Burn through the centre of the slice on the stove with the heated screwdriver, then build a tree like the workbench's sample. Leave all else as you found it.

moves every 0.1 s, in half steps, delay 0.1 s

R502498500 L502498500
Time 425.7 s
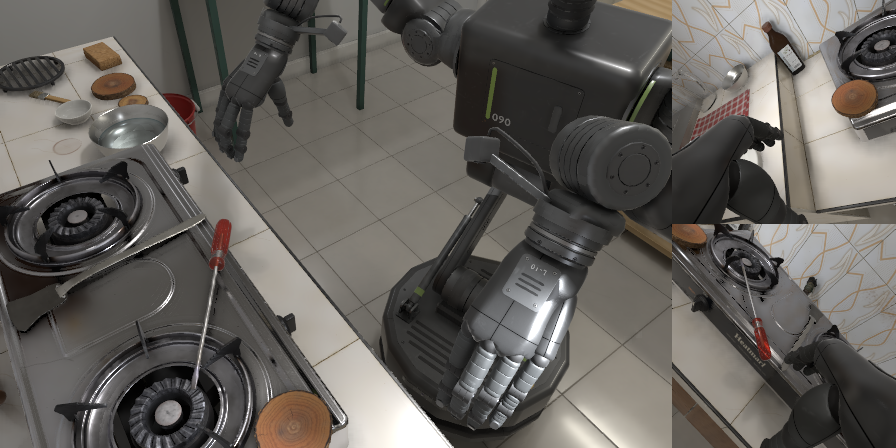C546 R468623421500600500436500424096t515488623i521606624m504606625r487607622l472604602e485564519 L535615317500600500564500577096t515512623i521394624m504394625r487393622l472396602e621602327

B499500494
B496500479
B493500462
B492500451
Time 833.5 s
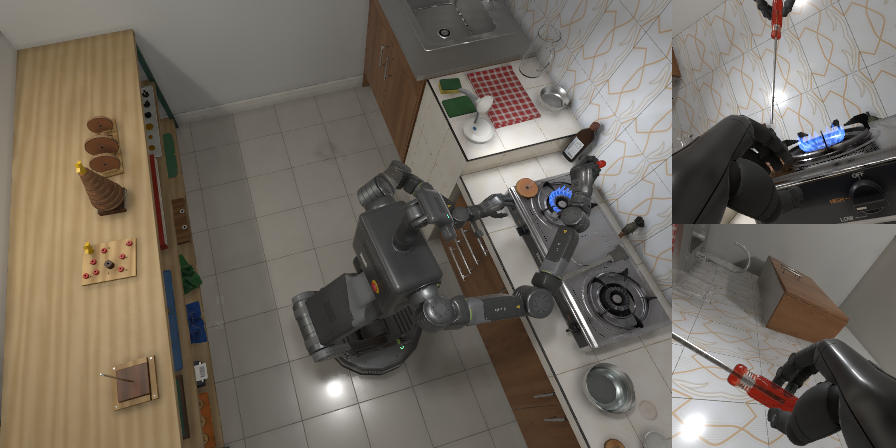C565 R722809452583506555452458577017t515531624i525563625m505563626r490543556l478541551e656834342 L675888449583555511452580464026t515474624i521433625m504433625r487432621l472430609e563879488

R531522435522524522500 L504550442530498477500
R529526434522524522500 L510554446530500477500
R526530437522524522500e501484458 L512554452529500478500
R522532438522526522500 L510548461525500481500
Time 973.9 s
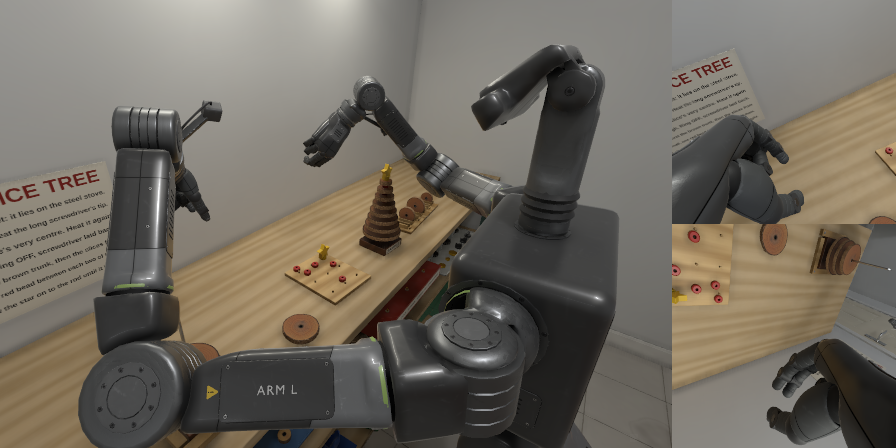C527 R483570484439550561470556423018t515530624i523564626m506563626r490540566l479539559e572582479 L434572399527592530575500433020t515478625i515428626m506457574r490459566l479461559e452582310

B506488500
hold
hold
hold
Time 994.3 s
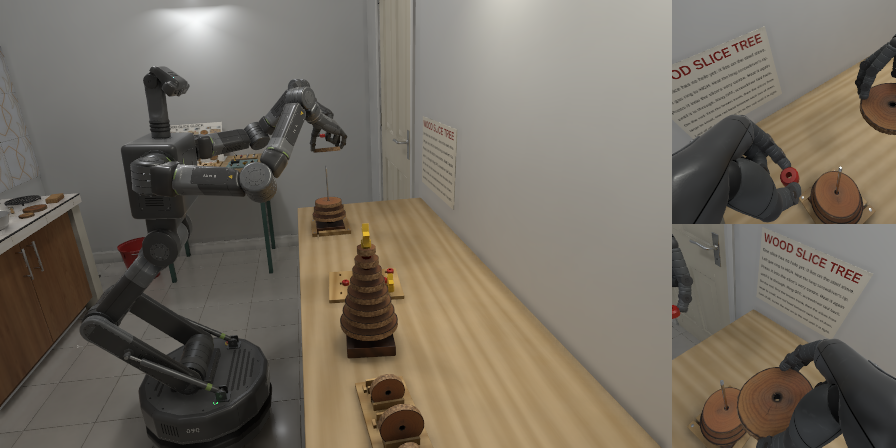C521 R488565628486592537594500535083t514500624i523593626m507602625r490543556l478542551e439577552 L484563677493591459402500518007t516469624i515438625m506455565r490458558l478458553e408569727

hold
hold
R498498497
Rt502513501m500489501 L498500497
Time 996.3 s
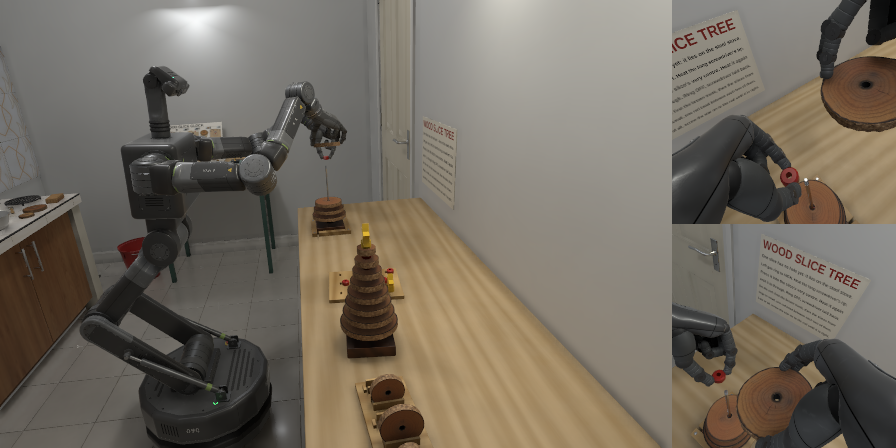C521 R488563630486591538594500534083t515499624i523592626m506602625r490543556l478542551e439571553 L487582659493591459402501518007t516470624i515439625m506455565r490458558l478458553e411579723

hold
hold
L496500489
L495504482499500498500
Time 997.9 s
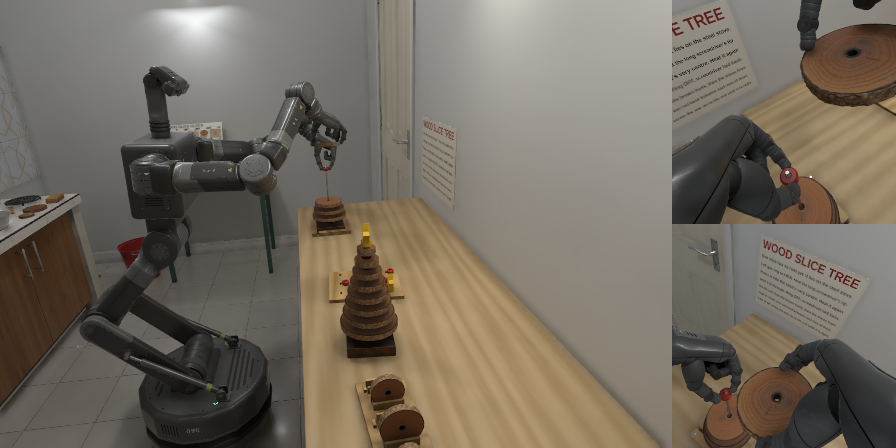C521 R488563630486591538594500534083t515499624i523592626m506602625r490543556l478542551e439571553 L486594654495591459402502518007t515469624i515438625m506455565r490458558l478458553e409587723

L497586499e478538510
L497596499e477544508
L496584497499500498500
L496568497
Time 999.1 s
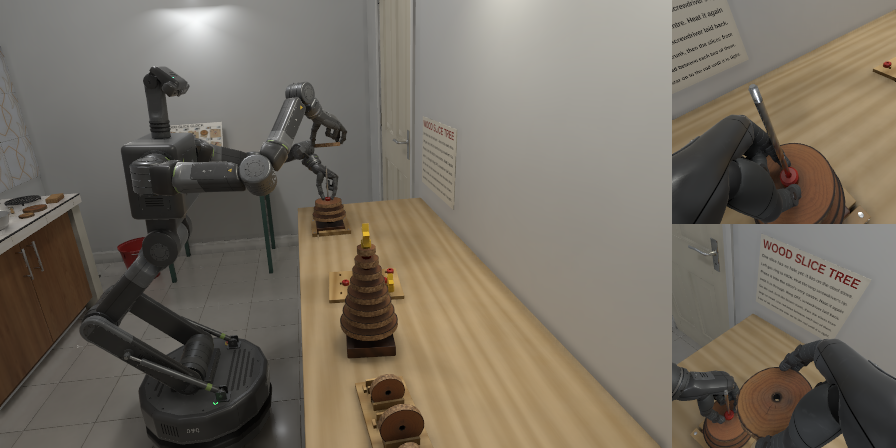C521 R488563630487591539594499534083t515499624i523592626m506602625r490543556l478542551e439571553 L485621655495591459402503518010t515471624i515436626m506455565r490458558l478458553e403599725

R506558515523500496500 L493452524500502500500i500494500m500500502r500500503l501502503
R510568517526502497500 L485440536501506502500m500503505r500500504l500501502
R507564517526502497500 L473430547501508502500t500502500m500501507r500501503l500500502
R504550516521500497500 L466424553501510502500i500499500m500500506r500500502l500500502
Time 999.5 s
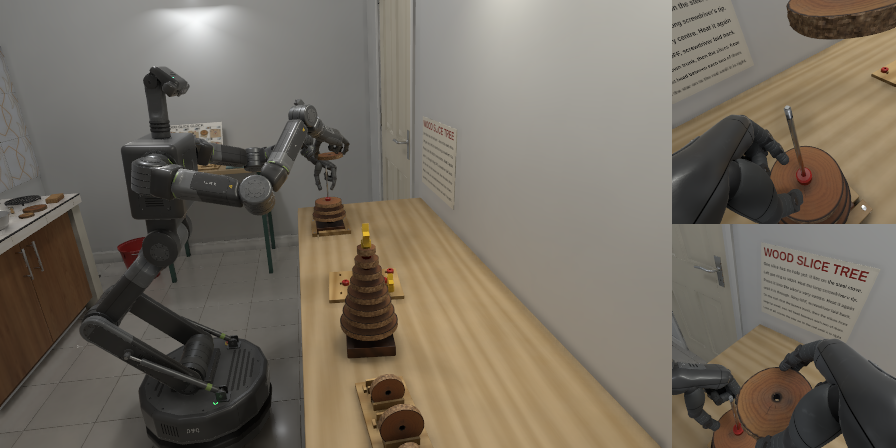C521 R490577635489583555594491532083t515499624i523592626m506602625r490543556l478542551e436589550 L483609662493591459402502521018t515477624i515429626m507458570r490458561l478460555e401593729

R500528509 L460422556501510502500m500499504r500500502
R498508501504500500500 L458418560501512502500r500500502l500500502
Rt501512501i499497501 L458418560501512502500r500500502
L458420560501512502500r500500502l500500502
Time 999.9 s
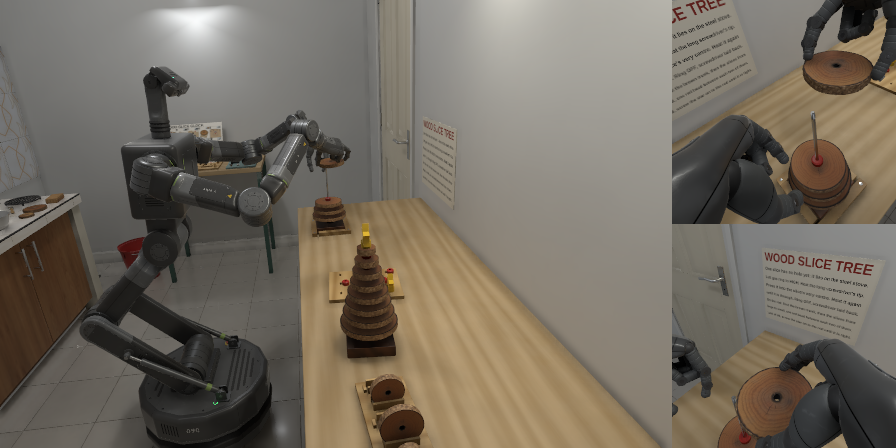C521 R490581636489580560594489532083t515499624i523592626m506602625r490543556l478542551e435594549 L474593675489591460404501529019t515477624i515429626m507457574r490459564l478460557e396586736

L461422558501512502500l501500501e482460521
L462424555501512502500r500501501l501500501
R499498498 L466434546501510502500r500501501
L474450535501508502500l500501501
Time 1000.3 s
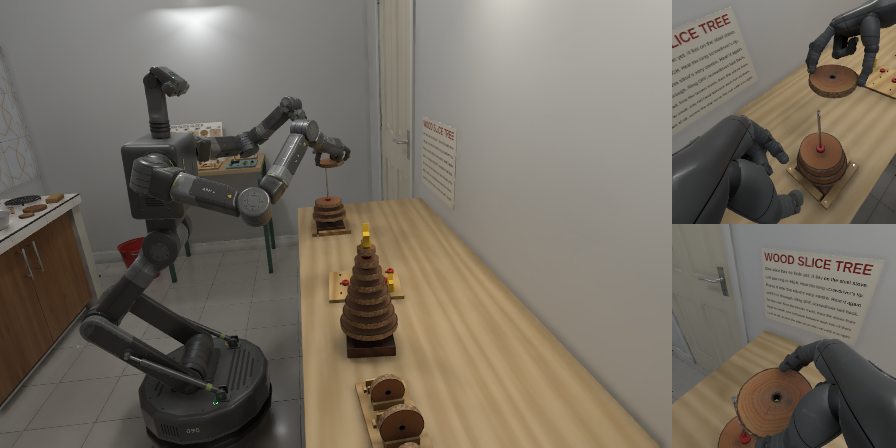C521 R491581636489580560594489532083t515499624i523592627m506601625r490543556l478542551e435594549 L467579686486591462407501535019t515477624i515429626m507457574r490459565l478460559e393580739

L486470519
L493488504
Ll501500500
R498496497
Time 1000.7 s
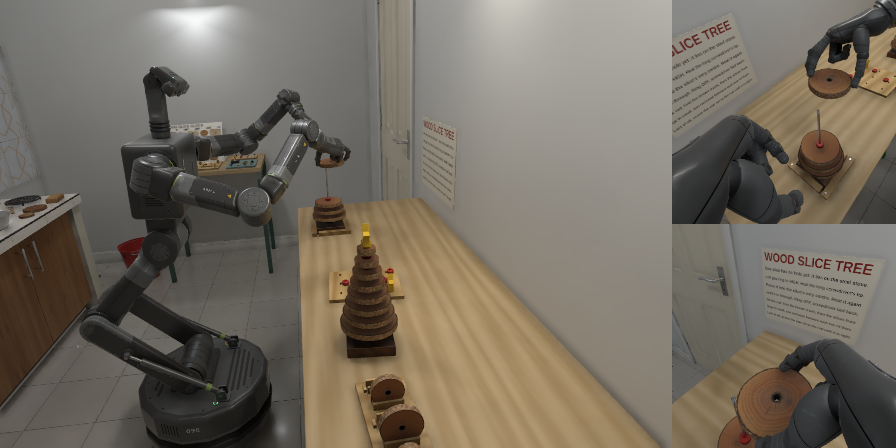C521 R491581636489580560594489532083t515499624i523592627m506601625r490543556l478542551e435594549 L465574690484591462408500538019t515477624i515429626m507457574r490460566l478461559e392577740

R497496499
R493498513
R486500528t499513501m501490500
R480502543
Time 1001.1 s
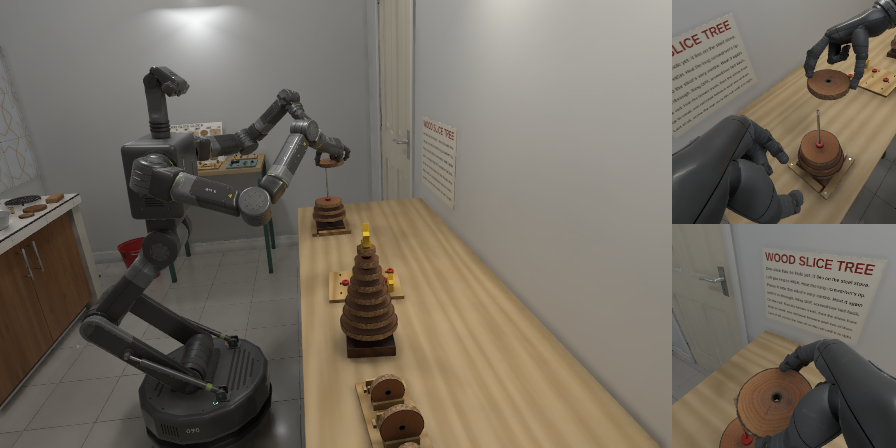C521 R490581639489580560594489532083t515499624i523592627m506601625r490543556l478542551e435594551 L465574690484591462408500538019t515477624i515429626m507457574r490460566l479461559e392577740

R478502551
R479502548
R483502539
R487502526
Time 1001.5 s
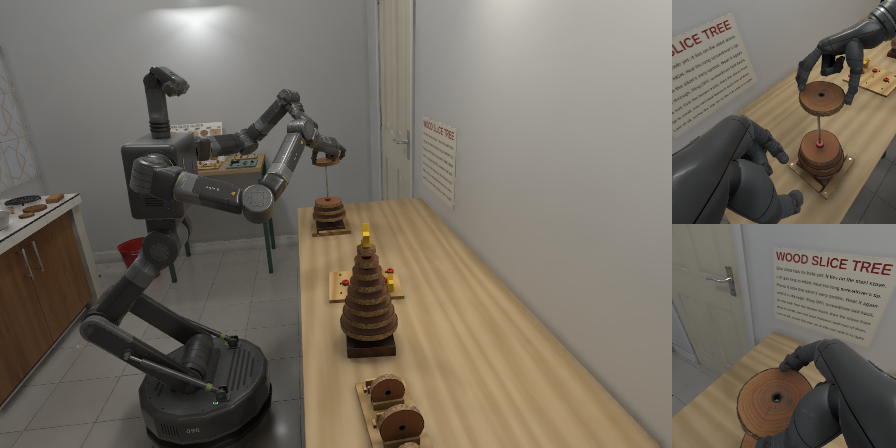C521 R486582649489580559594489532083t515499624i523592627m507601625r490543556l478542551e435594556 L465574690484591462407500538019t515477624i515429626m507457574r490460566l479461559e392577740

R492502514 L500496496
R497504502 L504492491502494499500
R498504497 L510488485502490499500
R498504497 L516484480500486500500
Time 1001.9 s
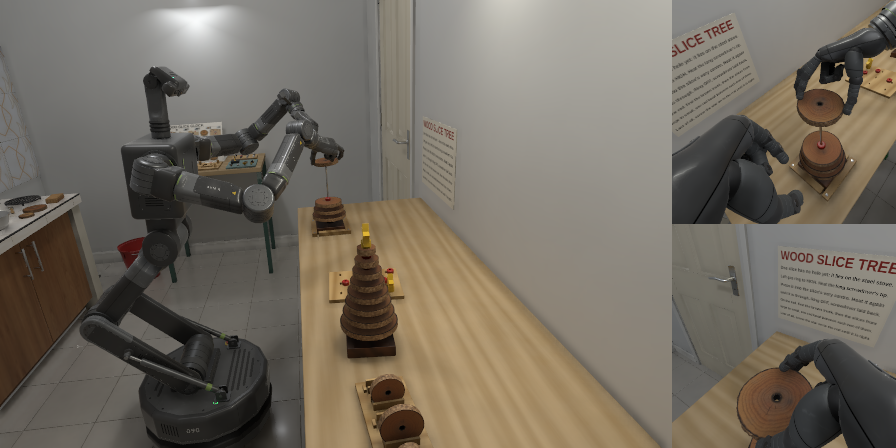C521 R485584652489580560594489532083t515499624i523592627m507601625r490543556l478542551e435595559 L466573689486591462406500535019t515477624i515429626m507457574r490460566l479461559e393576740

R498504497 L520482478500482500500
R498510497 L520480475500480500500
R496516497 L521478472499480498500
R497524499e495512491 L523478471501478497500
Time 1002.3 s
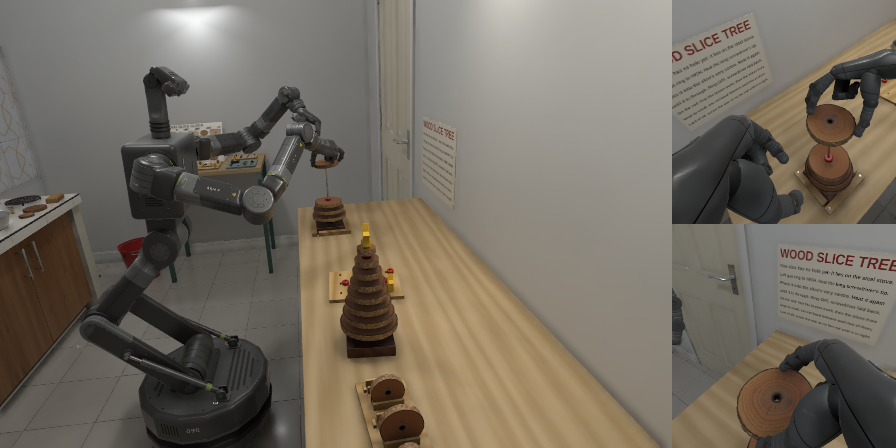C521 R485586651489580560594489532083t515499624i523592627m507601625r490543556l478542551e435597558 L471569684491591460402500521019t515477624i515429626m507457574r490460566l479461559e397574737

R499532498 L524478473502478499500
R498550497 L522480474500480500500
R498568497 L520482475500482500500
R499586498 L516484480500484500500
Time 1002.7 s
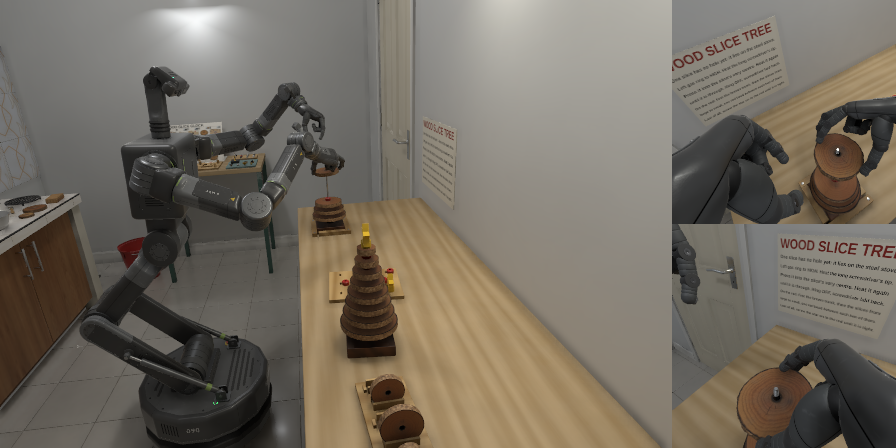C521 R485595651489580560594489532083t515499624i523592627m507601625r490543556l478542551e433600557 L476566679497591459400500508019t515477624i515429626m507457574r490460566l479461559e401572734

R499592498 L513486482500486500500
R498576497 L506490490
R496550497
R497528499
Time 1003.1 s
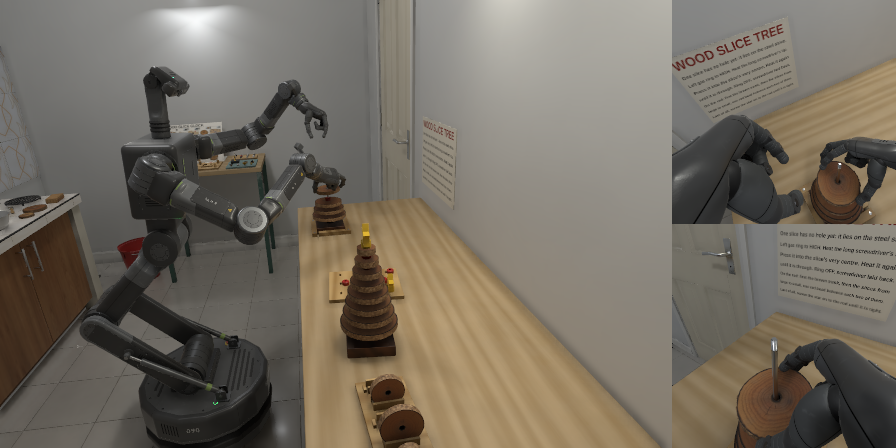C521 R485612651489579560594489532083t515499624i523592627m507601625r490543556l478542551e428610555 L479564677500591459400500500019t515477624i515429626m507457574r490460566l479461559e404570732

R499518498t501509501i500498500m500492501
R499510498t500503500i500499500m500497500 L498498497
R498506497t500499500i500501500m500501500
Rt500499500i500502500m500501500
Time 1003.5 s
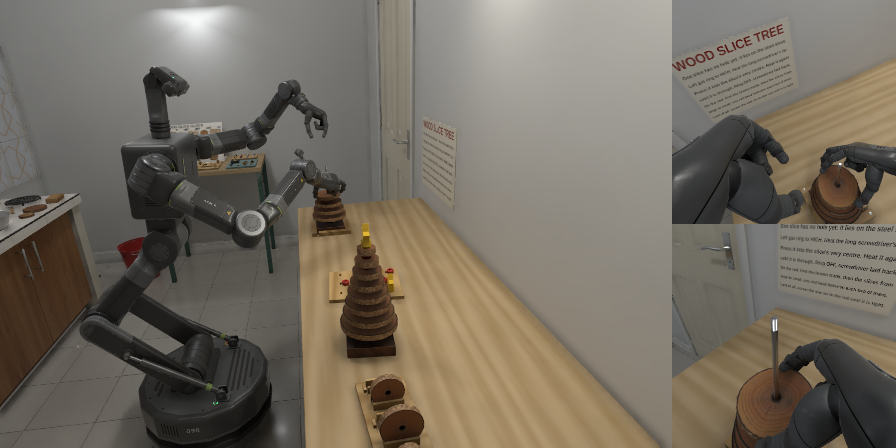C521 R485616652489580560594489532084t515498624i523592627m507602625r490543556l478542551e427613554 L479564677500591459400500500019t515477624i515429626m507457574r490460566l479461559e404570732

R498496497t500498500i500503500m500502500
R501484493t500498500i500503500m500503500
R504472486499498498500t500491499i500509499m500504500r500498504l500499504
R506462478494494494500i500509498r500499504l500499503
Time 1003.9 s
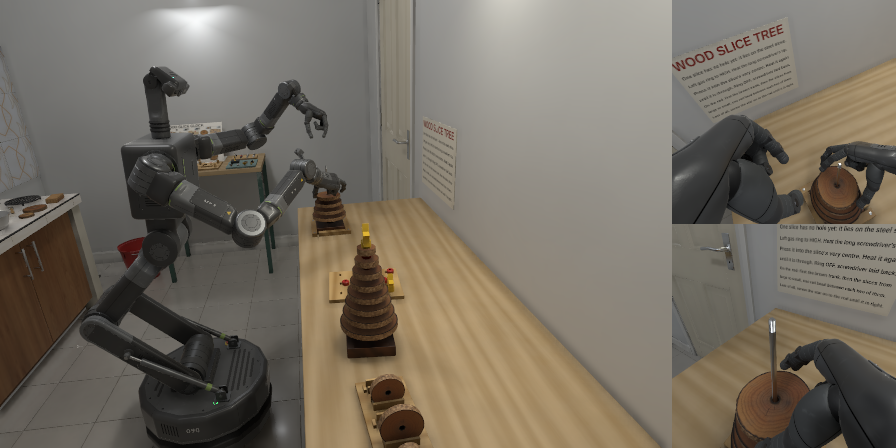C521 R486615651489580560594489532090t515495624i523596627m507605625r490543556l478542551e427613554 L479564677500591459400500500019t515477624i515429626m507457574r490460566l479461559e404570732

R505460472491490491500i500507498r500498507l501498506
R505460468486484487500i500504499m499500500l500499503
R506464465483478482500r500499505l500500503
R505468463479476479500r500500502l500500502
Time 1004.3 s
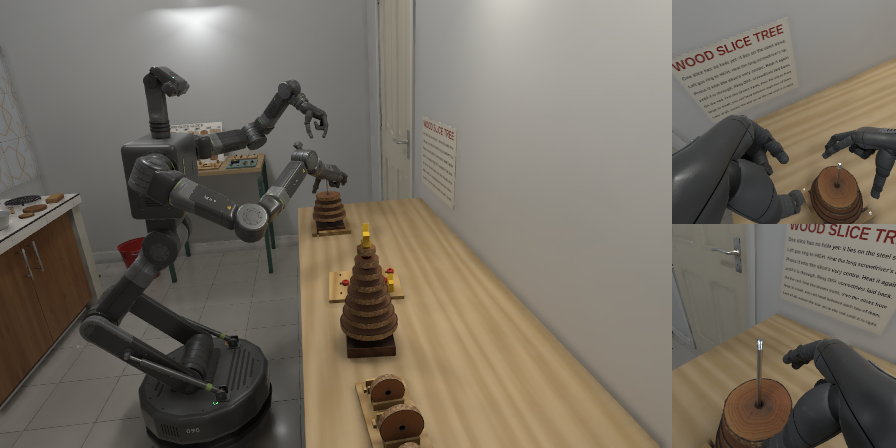C521 R487607645490585552589484542096t515488623i523605624m506607625r490540563l478540557e430607551 L479564677500591459400500500019t515477624i515429626m507457574r490460566l479461559e404570732

R505470463479476479500r500500502
R503468464479476479500
R504468461478476478500l501500501
R502468462478476478500
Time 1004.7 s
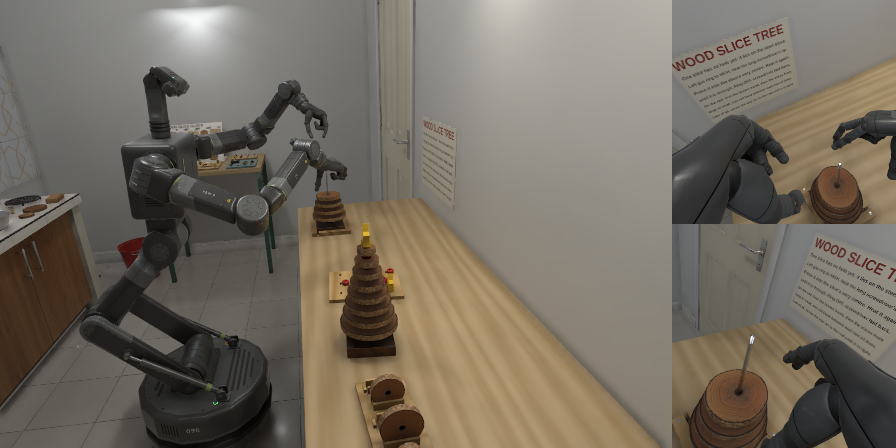C521 R489601636497594535576479562096t515488623i523606624m506607625r490540566l478539559e433597546 L479564677500591459400500500019t515477624i515429626m507457574r490460566l479461559e404570732

R502470462479474479500
R503470464479474479500
R505470463479476479500
R503470464479476479500
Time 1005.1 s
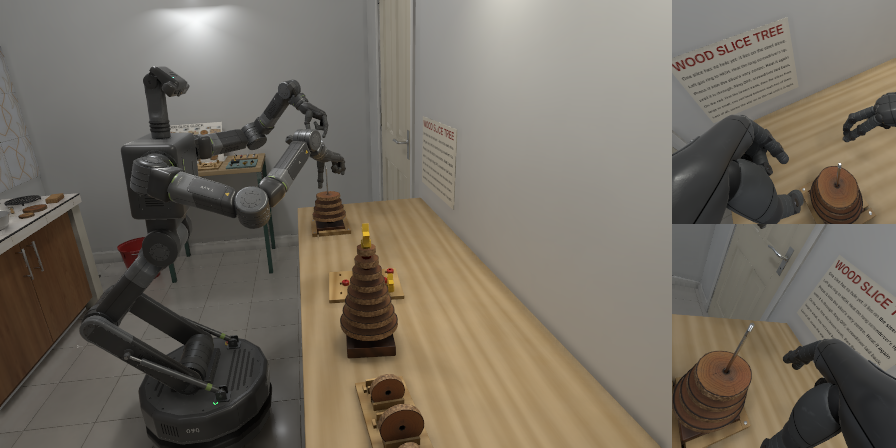C521 R490596629506597522562479576096t515488623i523606624m506607625r490540566l479540559e434592543 L479564677500591459400500500019t515477624i515429626m507457574r490460566l479461559e404570732

R502470462478476478500e505464484
R502472462477476479500e504464482
R502470462479476479500
R502472462479476479500
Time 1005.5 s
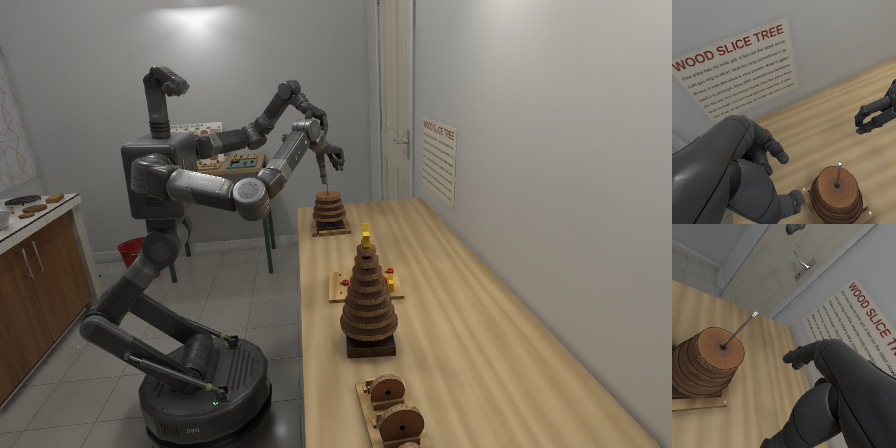C521 R492590620520598507542485590096t515488623i523606624m506607625r490540566l479540559e435584538 L479564677500591459400500500019t515477624i515429626m507457574r490460566l479461559e404570732

R502470462478474478500
R502472462479476479500
R502472462479476479500
R502472462478476480500
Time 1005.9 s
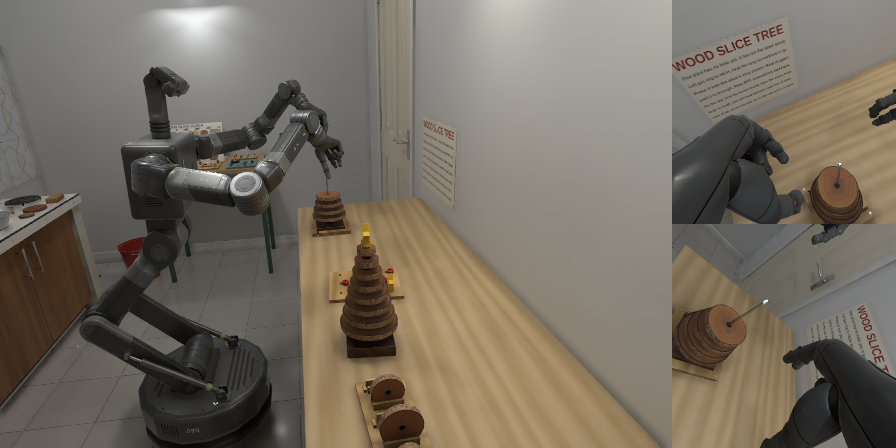C521 R493584613533594498526493596096t515488623i523606624m506607625r490540566l479540559e435580536 L479564677500591459400500500019t515477624i515429626m507457574r490460566l479461559e404570732

R502472462477476479500
R503472460478476478500
R501472461479476479500
R501472461479476479500
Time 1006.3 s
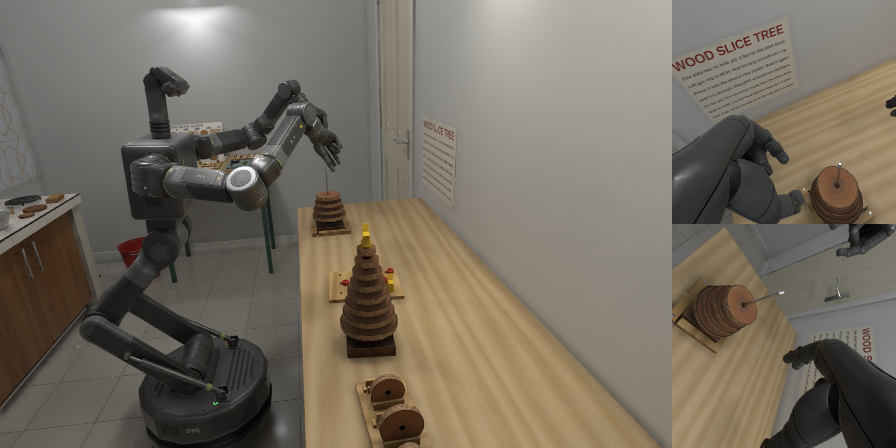C521 R494578604550586490505508600096t515488623i523606624m506607625r490540566l479540559e434574531 L479564677500591459400500500019t515477624i515429626m507457574r490460566l479461559e404570732

R502474462479476479500
R502474462478474478500
R501472461477474479500
R501472461478476480500
